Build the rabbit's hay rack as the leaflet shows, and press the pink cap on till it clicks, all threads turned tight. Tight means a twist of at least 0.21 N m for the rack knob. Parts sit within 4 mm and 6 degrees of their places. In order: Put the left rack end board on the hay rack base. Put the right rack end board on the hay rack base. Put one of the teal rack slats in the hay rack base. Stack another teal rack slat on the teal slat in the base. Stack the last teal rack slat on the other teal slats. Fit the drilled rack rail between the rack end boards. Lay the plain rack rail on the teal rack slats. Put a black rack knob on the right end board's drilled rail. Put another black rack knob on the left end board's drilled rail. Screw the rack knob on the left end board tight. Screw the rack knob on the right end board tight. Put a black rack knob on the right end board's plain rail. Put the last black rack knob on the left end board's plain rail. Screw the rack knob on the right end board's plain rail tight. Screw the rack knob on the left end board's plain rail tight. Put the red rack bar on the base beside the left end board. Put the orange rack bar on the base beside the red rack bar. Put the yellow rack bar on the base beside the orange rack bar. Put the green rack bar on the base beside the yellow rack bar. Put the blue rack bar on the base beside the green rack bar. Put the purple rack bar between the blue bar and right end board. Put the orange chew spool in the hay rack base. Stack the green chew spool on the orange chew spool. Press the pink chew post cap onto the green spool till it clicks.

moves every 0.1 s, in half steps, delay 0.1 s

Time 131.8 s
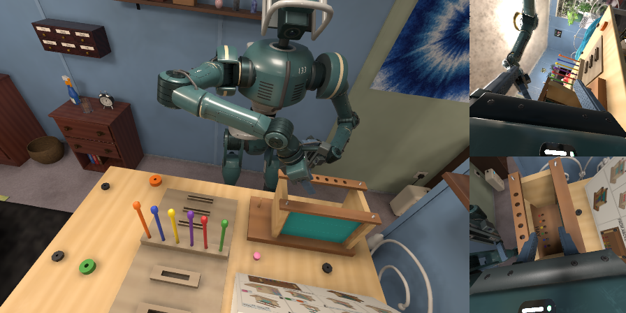C544 R567623351561579491484502401042e465572387 L569634397410474465476597491110e659644479

B470470461
B468469459
B470471460
B472473463
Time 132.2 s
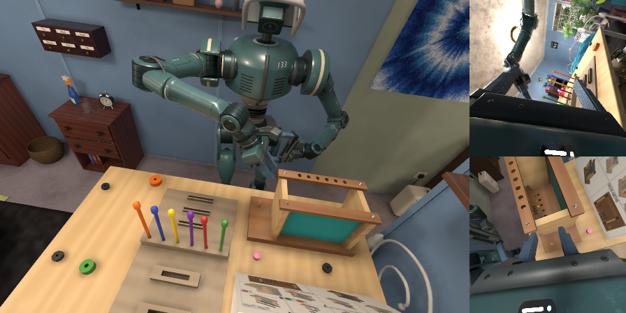C544 R538622362560578484473501404042e441572410 L545634407407474475475597493110e645644478

B476477468
B482482476
R503502500500500500500 B489489485
hold
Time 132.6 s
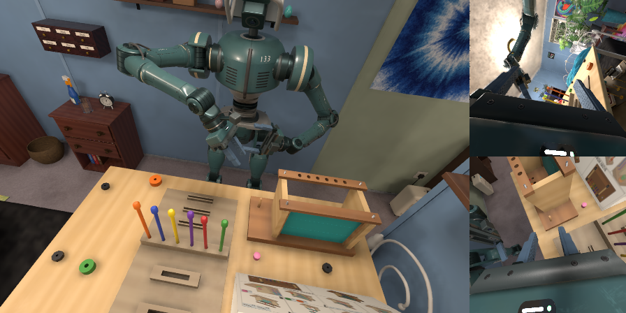C544 R515622375558578478463501407042e424572431 L527634418405474485475597496110e633644479

hold
hold
hold
R497498500
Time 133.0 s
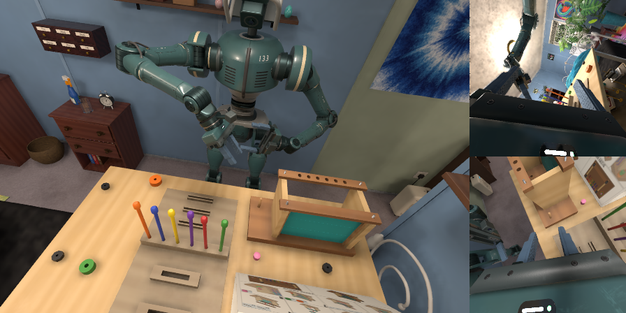C544 R514623375558578478463501407042e423572433 L526634419404474486475597496110e633644479

hold
hold
hold
R497500500
